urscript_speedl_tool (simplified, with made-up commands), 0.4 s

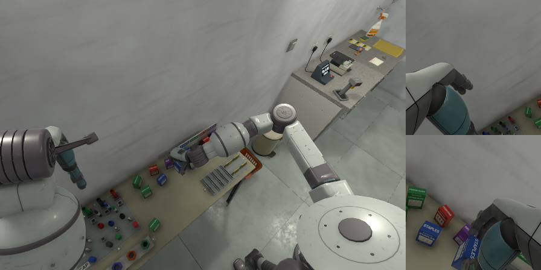R -57 1043 549, -2 100 2, -72 -3 70, 46, tips 21 24 153, 34 91 155, 9 91 154. L -315 512 260, 0 100 0, 63 0 -78, 119, tips 21 14 152, 30 -130 154, 6 -130 154. Base. Camera 1197, 7 81 59, 100 -8 0

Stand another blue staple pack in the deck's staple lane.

right: speedl(in_tool([-0.062, 0.005, -0.022, 0.01, 0.01, -0.69]), a=5)
right: rq_move(188)
right: set_thumb([0.000, 0.000, 0.000])
right: set_index([0.000, 0.000, 0.000])
right: set_middle([0.000, 0.000, 0.000])
left: speedl(in_tool([0.000, 0.000, 0.000, 0.00, 0.00, 0.00]), a=5)
left: rq_move(0)
left: set_thumb([0.000, 0.000, 0.000])
left: set_index([0.000, 0.000, 0.000])
left: set_middle([0.000, 0.000, 0.000])
set_base([0.000, 0.000, 0.000])
